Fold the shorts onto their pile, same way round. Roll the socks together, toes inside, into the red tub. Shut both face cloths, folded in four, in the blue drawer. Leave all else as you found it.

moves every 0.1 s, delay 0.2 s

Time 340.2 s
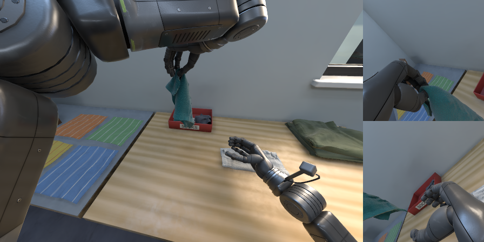C535 R545587330411500545545500589062t515508624i521585625m504585625r488586622l472588609e608618222 L497525355470591529566542437000t514455621i520440626m503440626r488448622l473446609e459501288 E509526

hold
hold
hold
hold
hold
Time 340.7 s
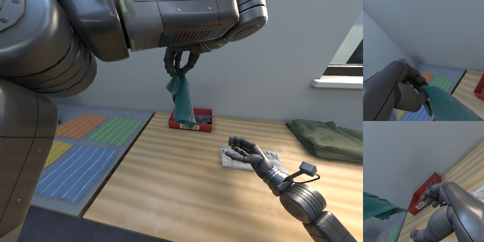C535 R545587330411500545545500589062t515508624i521585625m504585625r488586622l472588609e608618222 L497525355470591529566542437000t514455621i520440626m503440626r488448622l473446609e459501288 E509526

hold
hold
hold
hold
hold
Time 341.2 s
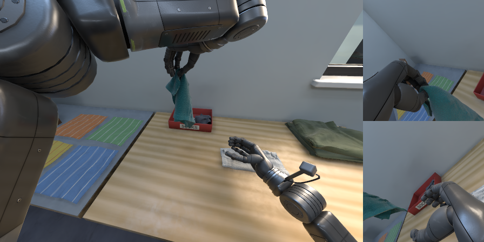C535 R545587330411500545545500589062t515508624i521585625m504585625r488586622l472588609e608618222 L497525355470591529566542437000t514455621i520440626m503440626r488448622l473446609e459501288 E509526

hold
hold
hold
Re504497501
Re512489502
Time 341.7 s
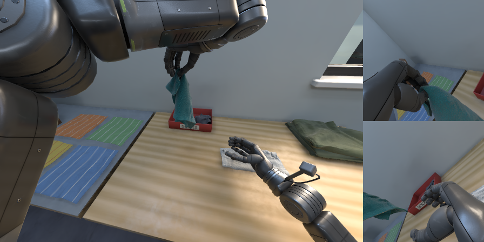C535 R545587330411500545545500589062t515508624i521585625m504585625r488586622l472588609e608618222 L497525355470591529566542437000t514455621i520440626m503440626r488448622l473446609e459501288 E509526

Re519481503
Re521477504
Re520478504
Re518478505
Re516479505
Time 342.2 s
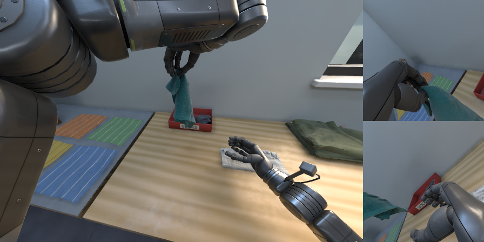C535 R545587330411500545545500589062t515508624i521585625m504585625r488586622l472588609e614612223 L497525354470591529566542437000t514455621i520440626m503440626r488448622l473446609e459501288 E509526

Re514480505
Re513480505
Re512480505
Re511480506
Re510479506
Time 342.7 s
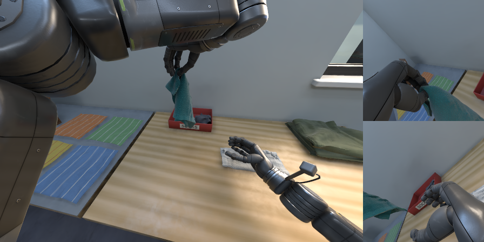C535 R545587330411500545545500589062t515508624i521585625m504585625r488586622l472588609e623600226 L497525354470591529566542437000t514455621i520440626m503440626r488448622l473446609e459501288 E509526

Re510479506
hold
R499499499e504493502
hold
hold
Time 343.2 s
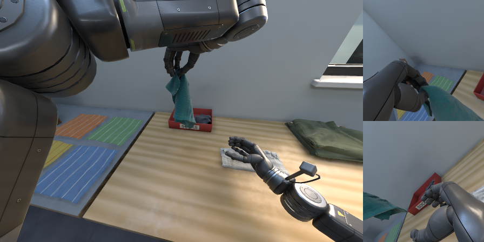C535 R545587330411500545545500589062t515508624i521585625m504585625r488586622l472588609e627592228 L497525354470591529566542437000t514455621i520440626m503440626r488448622l473446609e459501288 E509526

hold
hold
R498498499t500501500i500499500 L498498498
R492493501501501499500t500504500m500499500r500497500l500497500 L495494497
R485488502502502499500t501509500i500496500m500498500e494507513 L491488495
R480485503502503499500t500503500i500499500m500499500e490512516 L489485495
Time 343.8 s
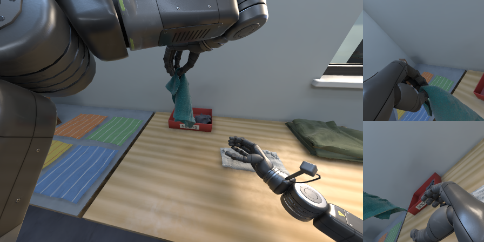C535 R544586330411500546546500589061t515509624i521585625m504585625r488586622l472587609e627591229 L497524354470591529565542437000t514455621i520440626m503440626r488448622l473446609e458500287 E509526

R480485503502504499500t500499500i500499500m500498500e488515516 L488485494
R481484503502504498500m500499500e486515517 L489484494
R481485503502503498500e485516517 L489485494
R482485503502503499500e483517518 L490485495
R481484503502503499500e481517518 L489485494
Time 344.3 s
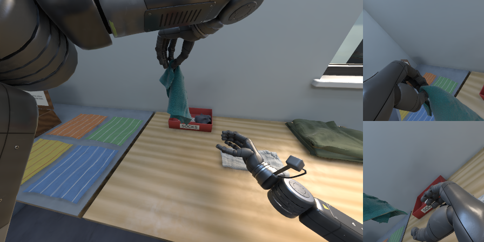C535 R535580332414500550550496586057t515511624i521583625m504583625r488583622l472585609e622597236 L493518352470591529566542437000t514455621i520440626m503440626r488448622l473446609e455498285 E509526

R481485503502503499500 L489485494
R481484503502503499500 L489484494
R481485503502504499500 L489485494
R481485503502504499500 L489485495
R481485503502503498500 L489485495
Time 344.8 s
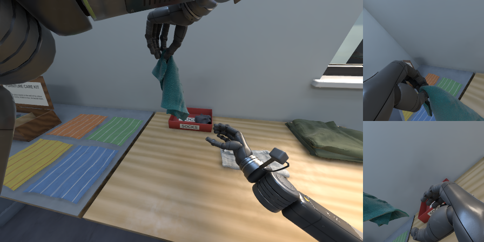C535 R527572334416500555555492583057t515511624i521583625m504583625r488583622l472585609e613604246 L488510350470591529566542437000t514455621i520440626m503440626r488448622l473446609e451495283 E509526

R499499499500500500500 L499499499
hold
hold
hold
hold
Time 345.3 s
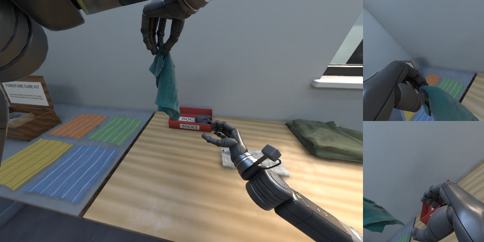C535 R524570335418500557557491582057t515511624i521583625m504583625r488583622l472585609e610606250 L486509349470591529566542437000t514455621i520440626m503440626r488448622l473446609e450494282 E509526

hold
hold
hold
hold
hold
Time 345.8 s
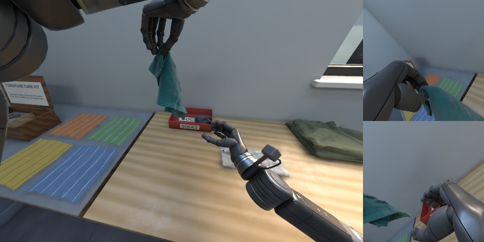C535 R524570335418500557557491582057t515511624i521583625m504583625r488583622l472585609e610606250 L486508349470591529566542437000t514455621i520440626m503440626r488448622l473446609e450494282 E509526

B494500500
B481500499
B465500499
R500496493501500500500 L500495491 B501500500
hold
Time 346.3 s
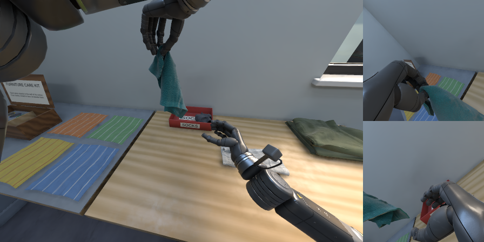C535 R524570334418500557556490582057t515511624i521583625m504583625r488583622l472585609e610606251 L486508348470591530566542438000t514455621i520440626m503440626r488448622l473446609e450494282 E509526

hold
hold
hold
hold
hold
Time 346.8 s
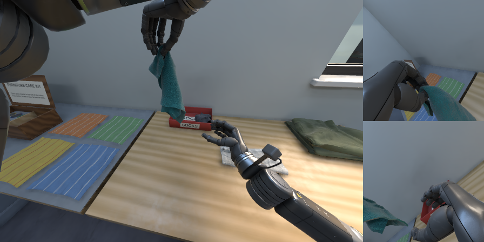C535 R524570335418500557557490582057t515511624i521583625m504583625r488583622l472585609e609605250 L486509349470591529566542437000t514455621i520440626m503440626r488448622l473446609e450494282 E509526

hold
hold
hold
hold
hold
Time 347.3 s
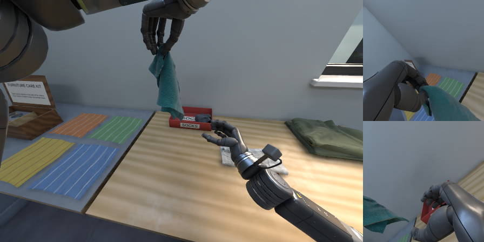C535 R524570335418500557557490582057t515511624i521583625m504583625r488583622l472585609e609606250 L486509349470591529566542437000t514455621i520440626m503440626r488448622l473446609e450494282 E509526

hold
hold
hold
hold
hold
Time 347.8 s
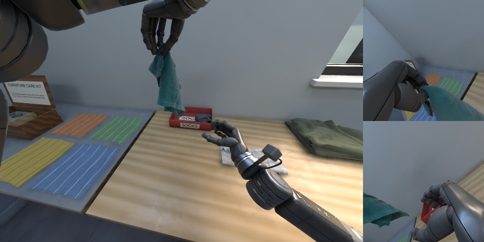C535 R524570335418500557557490582057t515511624i521583625m504583625r488583622l472585609e609606250 L486508349470591529566542437000t514455621i520440626m503440626r488448622l473446609e450494282 E509526

hold
hold
hold
R499495499e494506497 L498495498
R499489498e484511492 L498489497e500495501
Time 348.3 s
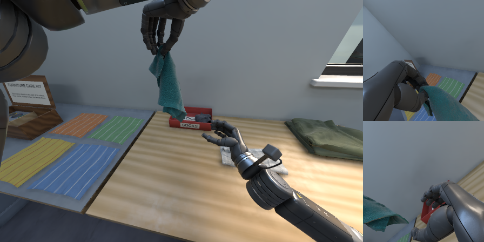C535 R524570335418500557557490582057t515511624i521583625m504583625r488583622l472585609e609605250 L486508349470591529566542437000t514455621i520440626m503440626r488448622l473446609e450494282 E509526

R499499499500500500500 L499499499e500501501
hold
hold
L500499498
hold
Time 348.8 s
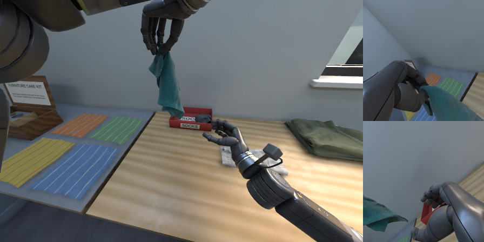C535 R525569335418500557557490582057t515511624i521583625m504583625r488583622l472585609e609606250 L486508349470591529566542437000t514455621i520440626m503440626r488448622l473446609e450494282 E509526

hold
R499499499
hold
hold
hold
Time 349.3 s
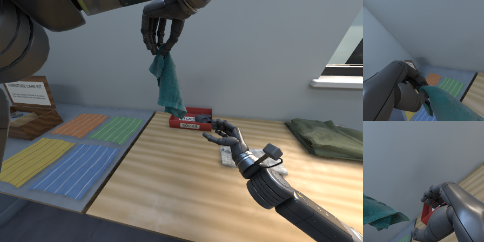C535 R525569335418500557557490582057t515511624i521583625m504583625r488583622l472585609e609606250 L486508349470591529566542437000t514455621i520440626m503440626r488448622l473446609e450494282 E509526

hold
hold
hold
hold
hold
